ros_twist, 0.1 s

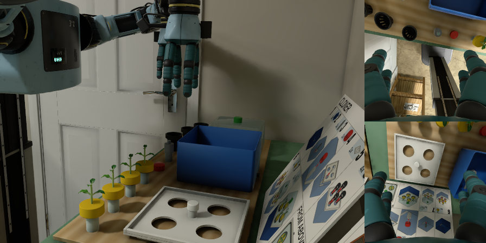R 467 -196 1143, 0 0 -100, 0 100 0, 112, tips 19 -66 131, 19 66 131, -19 66 131, -19 -66 131. L 379 168 1137, 0 0 -100, 0 -100 0, 112, tips 19 66 131, 19 -66 131, -19 -66 131, -19 66 131. Base. Camera 551 -843 1219, -12 97 -22, 99 13 3

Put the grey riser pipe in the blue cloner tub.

right_twist: {linear: {x: 0.000, y: 0.000, z: 0.000}, angular: {x: 0.00, y: 0.00, z: 0.00}}
right_gripper: {position: 0.112}
right_thumb: {thumb_x: 0.000, thumb_y: 0.000, thumb_z: 0.000}
right_index: {index_x: 0.000, index_y: 0.000, index_z: 0.000}
right_middle: {middle_x: 0.000, middle_y: 0.000, middle_z: 0.000}
right_ring: {ring_x: 0.000, ring_y: 0.000, ring_z: 0.000}
left_twist: {linear: {x: 0.000, y: 0.000, z: 0.000}, angular: {x: 0.00, y: 0.00, z: 0.00}}
left_gripper: {position: 0.112}
left_thumb: {thumb_x: 0.000, thumb_y: 0.000, thumb_z: 0.000}
left_index: {index_x: 0.000, index_y: 0.000, index_z: 0.000}
left_middle: {middle_x: 0.000, middle_y: 0.000, middle_z: 0.000}
left_ring: {ring_x: 0.000, ring_y: 0.000, ring_z: 0.000}
cmd_vel: {linear: {x: 0.091, y: 0.030}, angular: {z: -0.13}}
